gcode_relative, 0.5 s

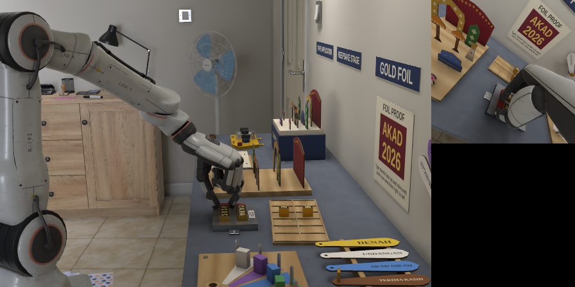R 528 207 838, 4 0 -100, 92 -39 4, 6, tips 21 49 176, 23 87 178, 9 64 89, -14 61 79, -31 60 72. Base. Camera 86 -990 1298, 33 92 -23, 94 -34 -3

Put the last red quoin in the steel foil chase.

G91 G1 X-0.9 Y1.9 Z0.1 A0.0 B0.0 C0.0 S8.4
M100 (thumb) -2.5 -25.4 8.1
M100 (index) -3.5 28.1 9.7
